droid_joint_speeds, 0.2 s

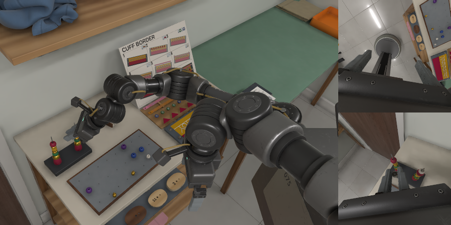R joints 71 45 -57 85 -67 -42 -64, 723 -389 200, 69 -10 -71, -15 -99 -1, 16. L joints 156 -8 -116 95 -41 61 -154, 383 -56 446, 0 0 -100, 0 -100 0, 110. Torso joints 754. Base. Camera 536 291 1060, -15 -67 -73, -99 9 12

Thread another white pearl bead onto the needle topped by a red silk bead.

[0.23, -0.30, -0.07, -0.69, 0.16, 0.00, -0.33, 0.90, 0.00, 0.00, 0.01, 0.00, 0.00, 0.00, 0.01, 0.00, 0.000, 0.000, 0.000, 0.00]
